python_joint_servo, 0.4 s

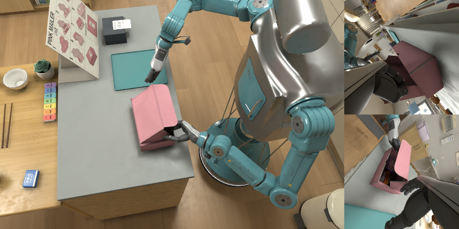R joints 73 47 -59 117 62 -77 -10, 510 -170 985, 28 -27 -92, 43 89 -13, 82, tips 15 -2 124, 21 95 125, 4 96 125. L joints 12 34 -35 125 3 -25 -57, 501 105 925, 98 3 -18, -3 100 0, 0, tips 15 -41 122, 21 -52 125, 5 -54 124. Torso joints 286. Base. Camera 581 501 1907, -11 -44 -89, -98 17 4
right.servo_j([1.275, 0.818, -1.030, 2.042, 1.086, -1.341, -0.167])
right.gripper.move(0.082)
right.move_thumb(0.015, -0.002, 0.124)
right.move_index(0.021, 0.095, 0.125)
right.move_middle(0.004, 0.096, 0.125)
left.servo_j([0.206, 0.595, -0.609, 2.182, 0.052, -0.444, -0.989])
left.gripper.move(0.000)
left.move_thumb(0.015, -0.041, 0.122)
left.move_index(0.021, -0.052, 0.125)
left.move_middle(0.005, -0.054, 0.124)
torso.move(0.286)
base.move(0.000, 0.000, 0.000)

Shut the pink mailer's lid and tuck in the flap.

right.servo_j([1.330, 0.699, -0.977, 1.968, 1.091, -1.465, 0.331])
right.gripper.move(0.083)
right.move_thumb(0.016, -0.002, 0.124)
left.servo_j([0.208, 0.596, -0.613, 2.177, 0.055, -0.446, -0.989])
left.move_thumb(0.019, -0.068, 0.108)
left.move_index(0.019, -0.026, 0.109)
left.move_middle(0.005, -0.052, 0.123)
torso.move(0.287)
